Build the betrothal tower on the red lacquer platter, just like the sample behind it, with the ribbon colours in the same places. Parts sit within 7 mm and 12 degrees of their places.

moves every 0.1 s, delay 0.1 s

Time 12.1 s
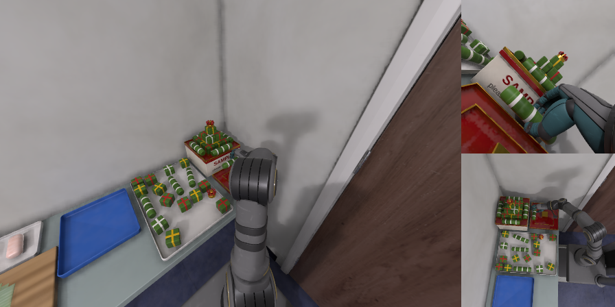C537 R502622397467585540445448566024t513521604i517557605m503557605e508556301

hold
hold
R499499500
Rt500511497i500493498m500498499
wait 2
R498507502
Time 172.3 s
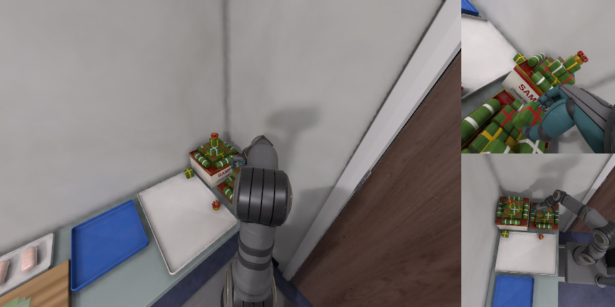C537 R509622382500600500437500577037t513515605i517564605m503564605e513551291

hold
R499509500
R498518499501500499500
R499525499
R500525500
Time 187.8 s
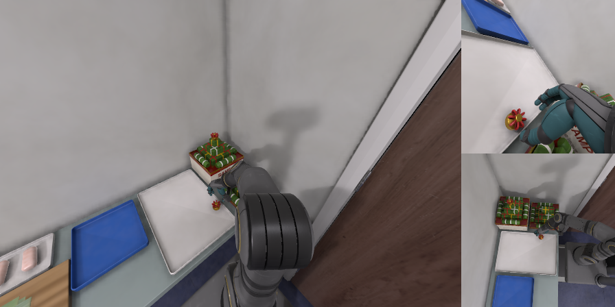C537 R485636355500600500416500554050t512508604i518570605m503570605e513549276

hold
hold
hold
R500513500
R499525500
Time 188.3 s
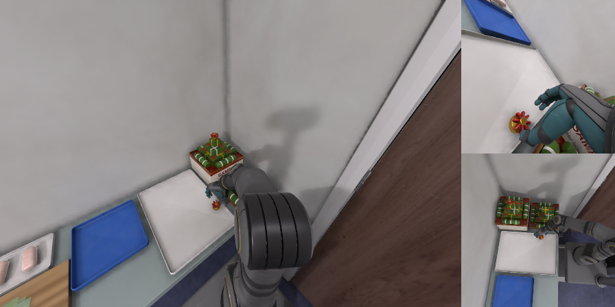C537 R484637354500600500416500554050t512508604i518570605m503570605e513549276

R499534499
R500534500
R501524500
hold
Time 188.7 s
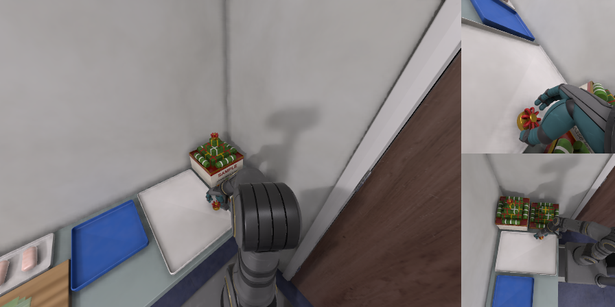C537 R484647353500600500416500554050t512508604i518570605m503570605e511550283

hold
hold
hold
Rt500506500i500494500m500494500
Rt500512500i500489500m500489500
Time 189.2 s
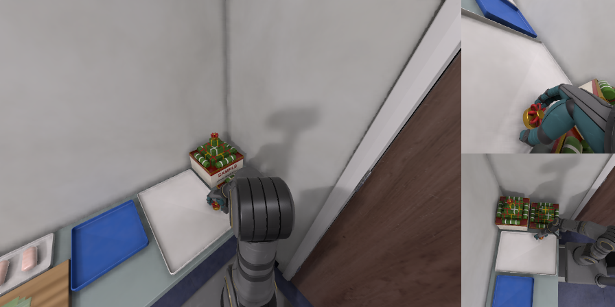C537 R484649353500600500416500554048t512509604i518569605m503570605e511550284

Rt500513500i500488500m500488500
Rt500508500m500495500
Ri500498499m500499499
Rt501508498i500496499m500498499
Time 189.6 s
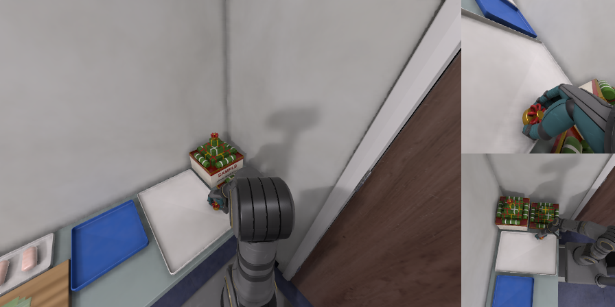C537 R484649353500600500416500554031t512517605i518560606m503561606e511550284

Rt501513497i499493498m500496498
hold
R499492501t501513497i499490498m500494499
R499478501
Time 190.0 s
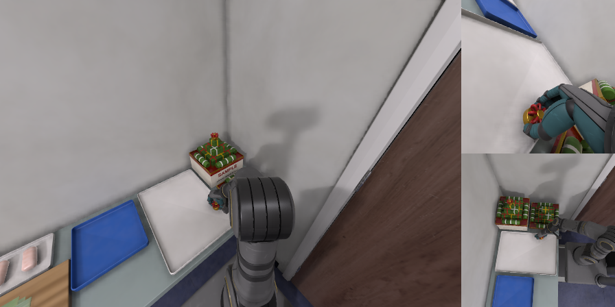C537 R484649353500600500416500554030t513519604i517561605m503561605e511550284

R503461503
R510446507
R521441514499501500500
R533442522
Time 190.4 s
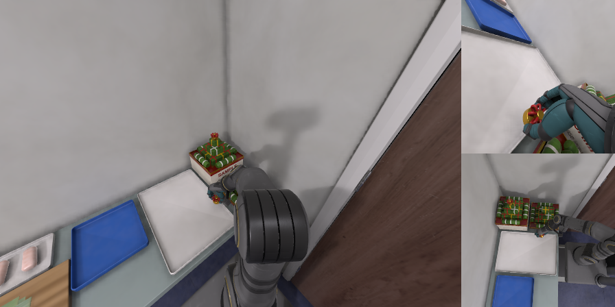C537 R486636355500600501416500554029t513518604i517560605m503560605e513549277

R543450529499502500500
R550459535
R554468538500502500500
R557477540500503500500
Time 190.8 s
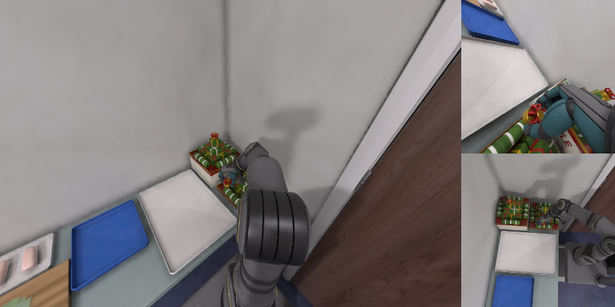C537 R499620364500600500417500555029t513518604i517560605m503560605e513549277

R555486538
R548494533500502499500
R535499525
R520501514
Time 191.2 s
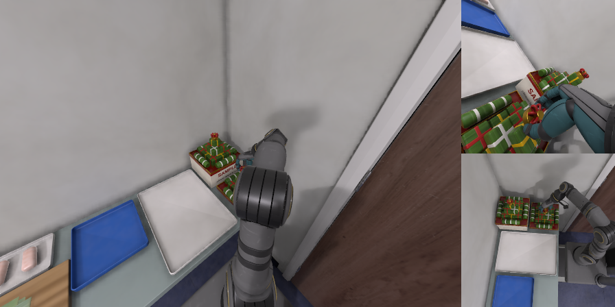C537 R518615377500600499418500557029t513518604i517560605m503560605e513552293

hold
hold
hold
hold
R500504500
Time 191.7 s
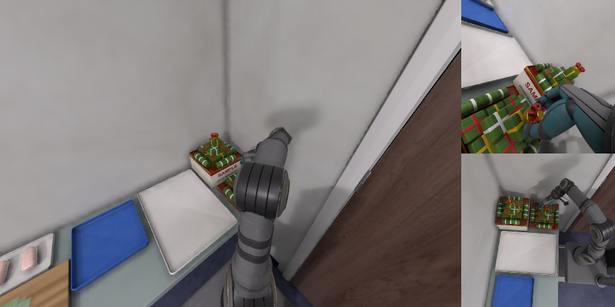C537 R520615378500600500418500557029t513518604i517560605m503560605e514552295

R500509500t500513497i500491498
R500513500
R499513501
R499509501
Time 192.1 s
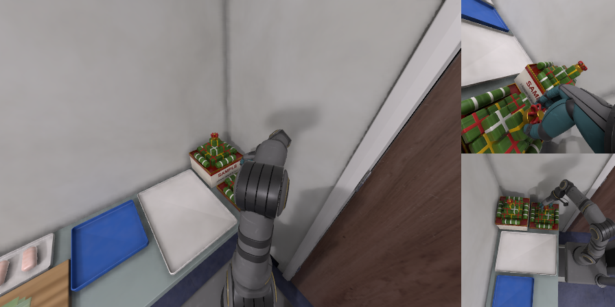C537 R520619378500600500418500557029t512518604i518560605m503560605e514553296

hold
hold
hold
R500500500t500510498i500494499m501496499
Rt500503500i500498500m500499500
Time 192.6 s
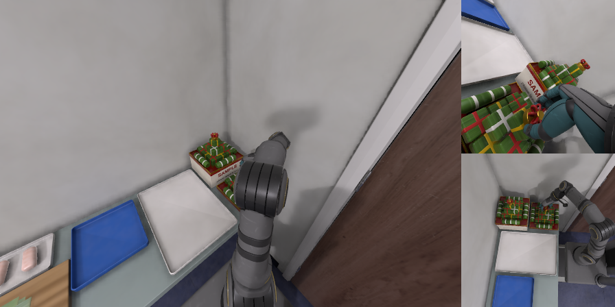C537 R520620378500600500418500558029t512518604i518560605m503560605e514553296

Rt500499500i500501500m500501500
Rt500499500i500501500m500501500
Rt500498500i500502500m500502500
Rt500498500i500503500m500503500
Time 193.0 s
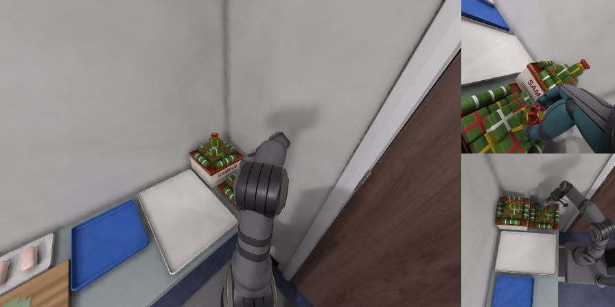C537 R520620378500600500418500558033t512516605i518561605m503562606e514553296

Rt500495500i500506500m500506500
Rt501491500i500509500m500510500
hold
Ri500505500
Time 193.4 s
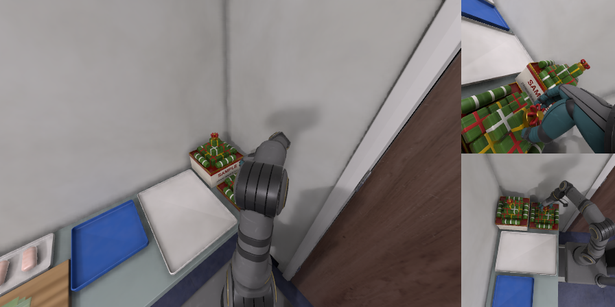C537 R520620378500600500418500558049t512509605i518570605m503571606e514553296

hold
hold
R499497500
R499485500
R500470500500501500500
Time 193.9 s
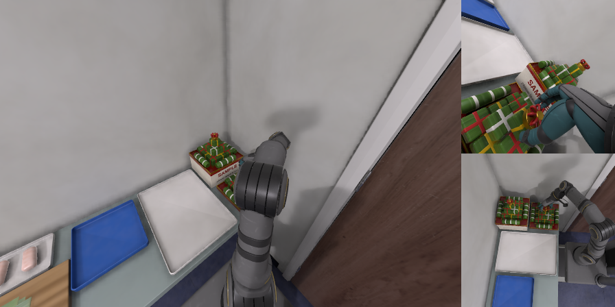C537 R520619378500600500418500557053t513507605i518572605m503572606e514553296

R504452497500503500500
R508442492500506500500
R513445486500510500500
R515455484500511500500
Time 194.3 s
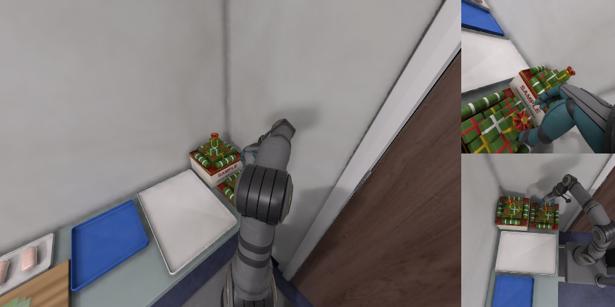C537 R523602376500600500422500562053t513507605i518572605m503573606e514551290

R511473487500509500500
hold
R502496498
hold
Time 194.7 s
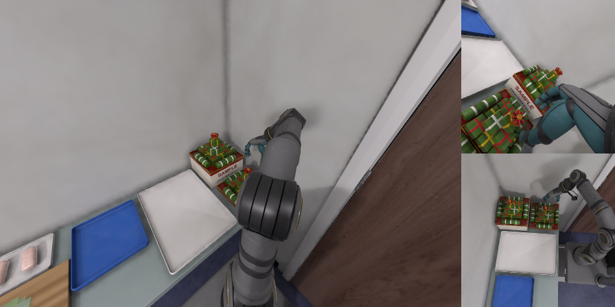C537 R525595373500600500427500568053t513507605i518572605m503573606e514550286

hold
hold
hold
hold
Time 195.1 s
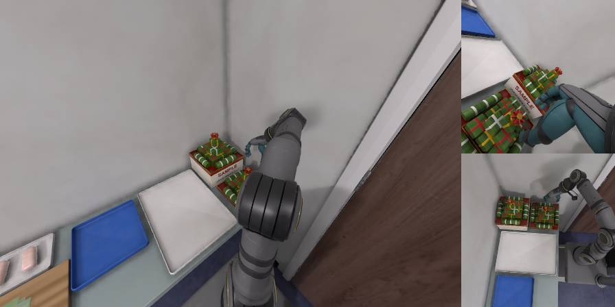C537 R526595372500600500427500568053t513507605i518572605m503573606e514550286

hold
hold
hold
hold
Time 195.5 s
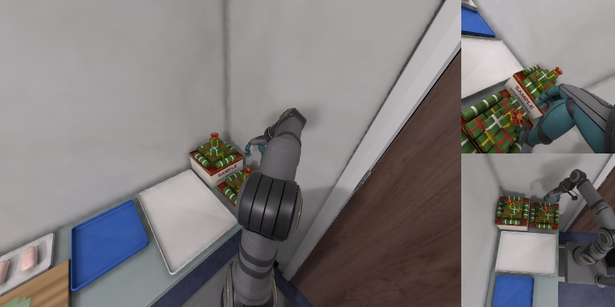C537 R526595372500600500427500568053t513507605i518572605m503573606e514550286

done
